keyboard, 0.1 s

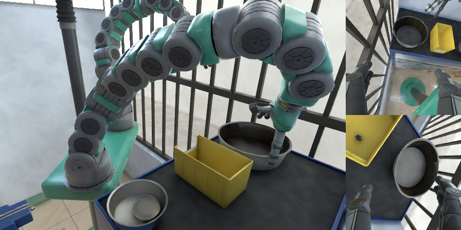R 285 281 516, 6 86 50, 11 -51 85, 126, tips 0 -76 146, 12 74 146, -12 74 147. L 119 150 915, 36 84 -42, -66 -9 -75, 126, tips 0 76 145, 12 -74 147, -12 -73 147. Camera 435, 1 40 92, 100 -3 0

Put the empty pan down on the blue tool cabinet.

esc
